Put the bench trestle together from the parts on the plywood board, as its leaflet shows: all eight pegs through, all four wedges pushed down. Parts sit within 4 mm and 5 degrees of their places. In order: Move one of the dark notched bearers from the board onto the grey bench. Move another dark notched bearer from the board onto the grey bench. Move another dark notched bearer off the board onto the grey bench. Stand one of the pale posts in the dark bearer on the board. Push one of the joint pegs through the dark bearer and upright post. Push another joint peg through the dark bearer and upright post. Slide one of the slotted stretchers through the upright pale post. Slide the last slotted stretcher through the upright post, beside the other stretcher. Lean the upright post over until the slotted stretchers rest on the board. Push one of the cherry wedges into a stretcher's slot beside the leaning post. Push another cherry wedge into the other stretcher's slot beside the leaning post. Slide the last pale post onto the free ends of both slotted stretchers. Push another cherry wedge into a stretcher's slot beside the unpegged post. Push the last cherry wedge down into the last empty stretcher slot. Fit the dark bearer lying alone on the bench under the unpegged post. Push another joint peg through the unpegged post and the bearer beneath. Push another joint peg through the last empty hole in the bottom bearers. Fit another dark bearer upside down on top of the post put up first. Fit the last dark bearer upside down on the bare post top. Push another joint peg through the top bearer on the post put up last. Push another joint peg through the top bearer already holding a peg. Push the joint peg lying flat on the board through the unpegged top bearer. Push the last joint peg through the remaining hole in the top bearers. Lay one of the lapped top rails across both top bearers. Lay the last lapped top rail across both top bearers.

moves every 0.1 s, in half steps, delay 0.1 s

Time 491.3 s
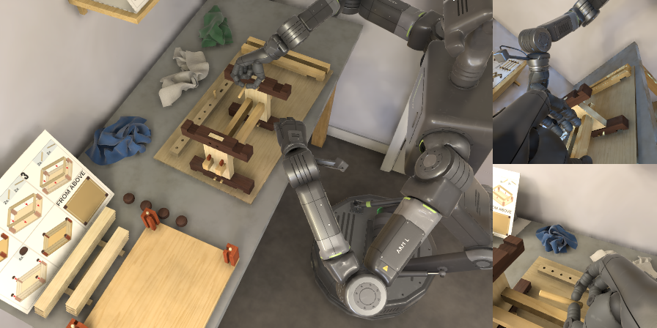C556 R487742476478588459412500548000t517536606i519554608m507544565r490543558l478541552e570711545 L522740430487590542495542409041t515481625i521426626m505425626r487425621l473423610e556744328

R444540418e440518414
R460544439e459522435
R475540460
R489530479
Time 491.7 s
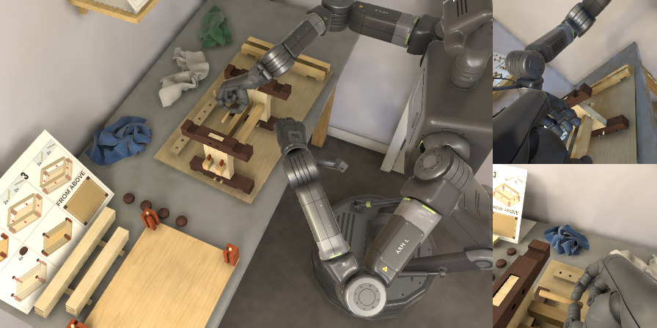C556 R478750462477588459413500550000t517536606i519554608m507544565r490543558l478541552e561715531 L522740430487590542495542409041t515481625i521426626m505425626r487425621l473423610e556744328

R495520492t500503499
Ri500497498m500500502r500499501l501500501
R502502502t501502499r500499502l501500502
Rm500500502
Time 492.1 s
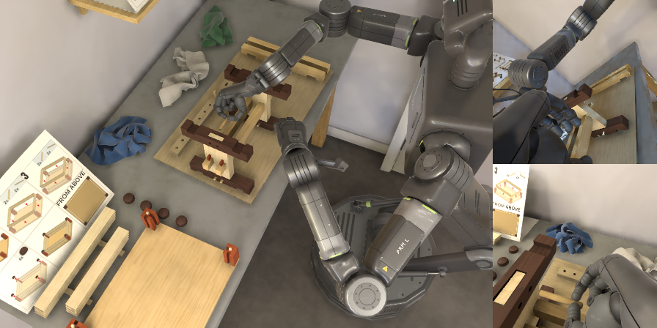C556 R477753461477588459413500550000t517536606i519554608m507544566r490542559l479540553e560717530 L523740430487590542495542409041t515481625i521426626m505425626r487425621l473423610e556744328

Rm500500502
hold
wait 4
R502498500502500500500
R500500498
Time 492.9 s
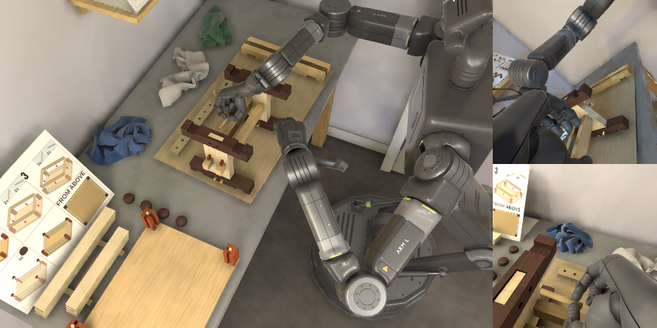C556 R477753461477588459413500550000t518536606i519554608m507544568r490542560l479541554e560717530 L523740430487590542495542409041t515481625i521426626m505425626r487425621l473423610e556744328

R497500492504500500500
R495502488504498498500
R495502490504498498500
R498502494504500498500
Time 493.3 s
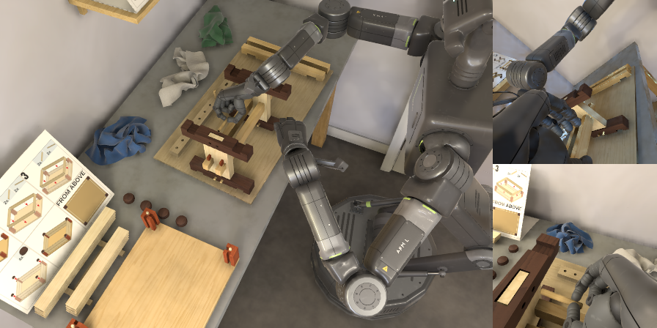C556 R476754459478590461413500549000t518536606i519554608m507544568r490542560l479541554e559716527 L523740430487590542495542409041t515481625i521426626m505425626r487425621l473423610e556744328

R500498498502500500500
hold
hold
hold
